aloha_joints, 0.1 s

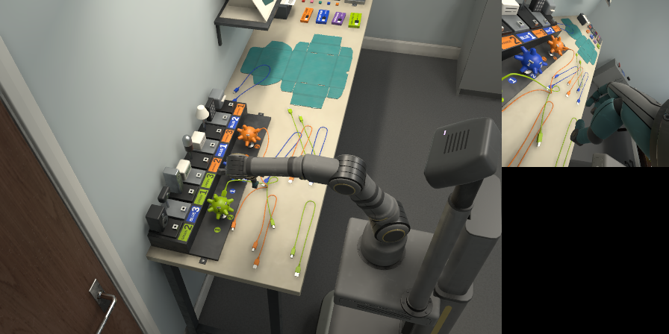R joints -22 25 -24 85 -27 86 103, 471 -75 227, -11 0 -99, -18 -98 2, 18, tips 13 18 90, 14 61 91, 5 37 62. Torso joints 576. Base. Camera 137 869 1491, 23 -60 -77, -96 -28 -7
[-0.391, 0.429, -0.421, 1.478, -0.466, 1.503, 1.791, 0.22, 0.013, 0.018, 0.090, 0.014, 0.061, 0.091, 0.005, 0.037, 0.062, 0.576, 0.000, 0.000, 0.000]

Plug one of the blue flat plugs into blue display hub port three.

[-0.305, 0.437, -0.420, 1.448, -0.424, 1.480, 1.627, 0.13, 0.014, 0.025, 0.089, 0.015, 0.054, 0.089, 0.005, 0.037, 0.061, 0.576, 0.000, 0.000, 0.000]
